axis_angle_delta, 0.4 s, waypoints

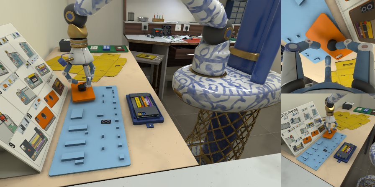R 580 -108 54, 0 1 -100, 26 -96 -1, 44, tips 0 -30 133, 26 15 132, -26 15 133. Base. Camera 616 563 360, -35 -81 -47, -93 37 5

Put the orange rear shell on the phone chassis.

position: 1.0 -1.3 -0.8; rotation: -0.46 -0.54 -0.71 0.7; thumb: 0.0 0.0 0.0; index: 0.0 0.0 0.0; middle: 0.0 0.0 -0.1
base: 0.0 0.0 0.0
